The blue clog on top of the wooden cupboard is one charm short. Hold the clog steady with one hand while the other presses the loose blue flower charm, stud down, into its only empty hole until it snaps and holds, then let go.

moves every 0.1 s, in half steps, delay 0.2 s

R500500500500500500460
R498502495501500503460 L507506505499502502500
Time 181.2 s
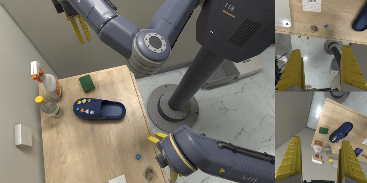C566 R450631377500600500550500414110e513593321 L532654261500600500449500586110e616609249

R495506485501500509460 L516514510498506506500
R491512473503498516500 L530524517498512510500
R485518459504498525500 L540536525497516514500
R482524449504498531460 L547542530496518518500
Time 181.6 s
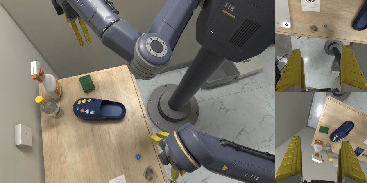C566 R448632374494600501551504414101e515599319 L535657263496600499454499589110e621613247

R480526444504496536460 L549542530496520518500e569572491
R479526441504496536460 L549540530496520516500e567574497
R479528439504494536468e540644512 L547542530498518516500
R480530438504494537500e532660531 L547544530496518516500
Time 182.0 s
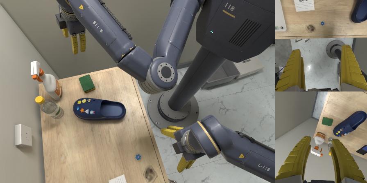C566 R444638362470595504550520415048e525622317 L546666269483598497467497594110e635628245

R483530434504494537500e520668552 L549542530496520518500
R485532431504492536500e511664570 L548542532496520518500
R487534429504490536500e504650582 L549542530496518516500
R490538428504488536500 L539536527497516514500
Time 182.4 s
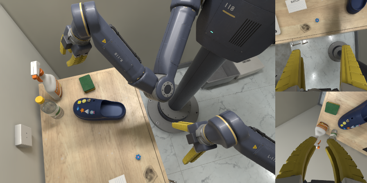C566 R441644347445583506546536419031e530657327 L556675276469595497482497598110e651643247

R493540425505486534500 L531528520498512510500
R498542418506484532500 L517516511500508506500
R501544415506482532500 L507506505
R508548412509480529500
